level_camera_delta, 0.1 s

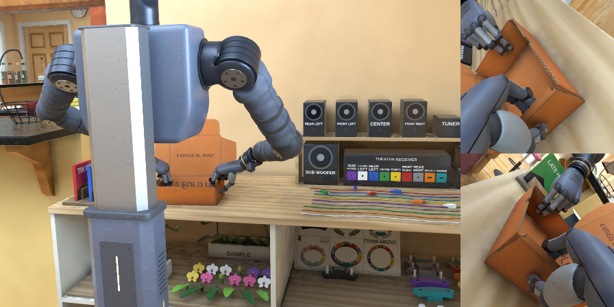R -47 439 1735, -27 93 26, -94 -31 14, 7, tips 16 44 120, 24 65 125, 7 66 125, -10 42 58, -22 41 52. L -275 437 1769, 2 98 21, -98 -3 22, 3, tips 16 -41 121, 23 -60 124, 6 -59 123, -10 -43 56, -22 -42 51. Base. Camera 479, 0 17 99, 100 3 0

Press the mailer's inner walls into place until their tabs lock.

R507500501500500501493t502515493i498484494m499486494r499500498l500500500 L498508499499500501497t502478489i499512496m500510495r500500501l500500500 B500500500
